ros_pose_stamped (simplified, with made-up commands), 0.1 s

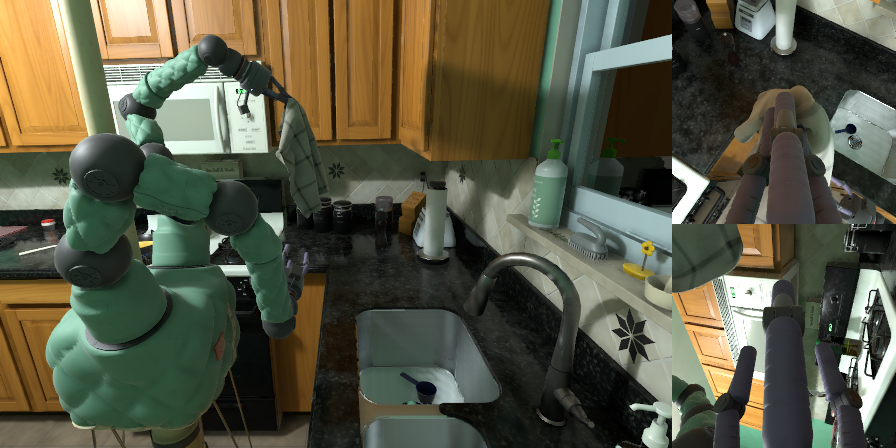R 329 211 435, 4 95 31, 51 25 -82, 58. L 320 367 870, 74 42 -53, 66 -62 43, 5. Camera 483 -767 842, -3 95 -30, 100 2 -2
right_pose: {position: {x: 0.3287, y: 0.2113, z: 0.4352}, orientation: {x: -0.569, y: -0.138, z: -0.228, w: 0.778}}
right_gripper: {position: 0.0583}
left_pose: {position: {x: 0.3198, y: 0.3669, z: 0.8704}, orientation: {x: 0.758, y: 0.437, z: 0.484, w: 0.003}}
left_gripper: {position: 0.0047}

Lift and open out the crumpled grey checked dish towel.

right_pose: {position: {x: 0.3346, y: 0.2583, z: 0.4417}, orientation: {x: -0.549, y: -0.126, z: -0.244, w: 0.789}}
left_pose: {position: {x: 0.3209, y: 0.3672, z: 0.8699}, orientation: {x: 0.698, y: 0.527, z: 0.480, w: 0.063}}
left_gripper: {position: 0.0000}
